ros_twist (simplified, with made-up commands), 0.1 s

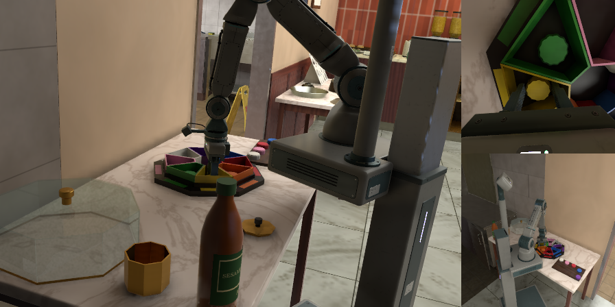R 346 258 28, 0 1 -100, 82 -57 0, 50. Base. Camera -608 1177 541, 66 -69 -31, -70 -71 8

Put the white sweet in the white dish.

twist: {linear: {x: -0.001, y: 0.003, z: 0.028}, angular: {x: 0.00, y: 0.00, z: 0.00}}
gripper: {position: 0.061}
cmd_vel: {linear: {x: 0.000, y: 0.000}, angular: {z: 0.00}}
